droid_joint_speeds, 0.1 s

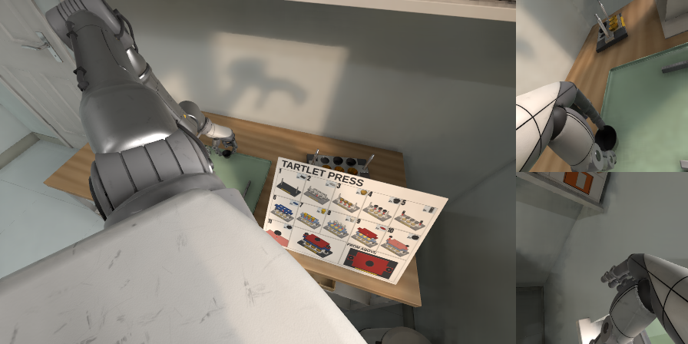R joints 85 70 -35 91 -102 101 -145, 611 -282 604, 0 0 -100, 100 0 0, 104, tips 9 -10 133, 25 112 135, 7 113 135, -11 113 131. L joints -7 101 -64 103 66 19 10, 308 652 39, 0 0 -100, -95 31 0, 22, tips 14 -23 134, 16 -74 135, 7 -47 77, -11 -44 68. Torso joints 818. Base. Head 58 53. Camera 94 65 709, 32 51 -80, 84 -54 0

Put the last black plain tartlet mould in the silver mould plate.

[0.01, -0.01, -0.01, -0.01, -0.01, 0.00, 0.00, 0.00, 0.000, 0.000, 0.000, 0.000, 0.000, 0.000, 0.000, 0.000, 0.000, 0.000, 0.000, 0.000, 0.81, -0.07, -0.54, -0.34, -1.95, 0.07, 1.63, 0.94, 0.011, -0.016, -0.003, 0.001, 0.010, -0.004, 0.000, 0.000, -0.013, 0.000, 0.000, -0.011, 0.001, 0.000, 0.000, 0.00, 0.00, 0.00]
